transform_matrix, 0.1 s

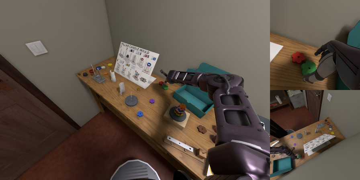R 671 -320 70, 31 21 -93, 55 -83 0, 41, tips 13 2 105, 13 76 106, 5 37 63, -8 34 56, -18 33 50. Base. Camera 132 -10 572, 69 -6 -72, -9 -100 0
matrix: 0.772 0.554 0.311 0.671 0.514 -0.832 0.206 -0.320 0.373 0.001 -0.928 0.070; gripper: 0.041; thumb: 0.013 0.002 0.105; index: 0.013 0.076 0.106; middle: 0.005 0.037 0.063; ring: -0.008 0.034 0.056; little: -0.018 0.033 0.050
base: 0.000 0.000 0.000

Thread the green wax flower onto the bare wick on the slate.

matrix: 0.720 0.631 0.289 0.670 0.585 -0.776 0.236 -0.316 0.373 -0.001 -0.928 0.057
